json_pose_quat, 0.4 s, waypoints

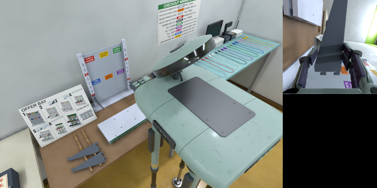R 678 -66 132, -18 98 -1, -13 -2 99, 62. Base. Camera -252 402 983, 65 -37 -66, -52 -85 -5
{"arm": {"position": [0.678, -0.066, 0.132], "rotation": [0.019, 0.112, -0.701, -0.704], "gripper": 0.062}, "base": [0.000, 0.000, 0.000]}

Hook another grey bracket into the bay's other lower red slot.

{"arm": {"position": [0.725, -0.087, 0.123], "rotation": [0.024, 0.028, -0.709, -0.705], "gripper": 0.050}}
